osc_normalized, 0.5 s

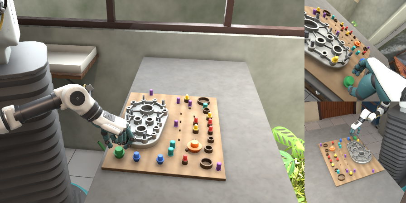R 337 -326 63, 5 -2 -100, 95 -30 6, 36, tips 15 21 124, 24 72 125, 6 72 125, -10 40 66, -22 39 60. Base. Camera 205 -1111 687, 26 82 -50, 95 -30 0

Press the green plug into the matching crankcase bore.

[0.001, -0.001, -0.103, 0.006, 0.012, -0.001, 0.44, 0.001, 0.025, 0.001, 0.000, -0.026, 0.000, 0.000, -0.032, 0.000, 0.000, 0.000, 0.000, 0.000, 0.000, 0.000, 0.000, 0.000, 0.000]
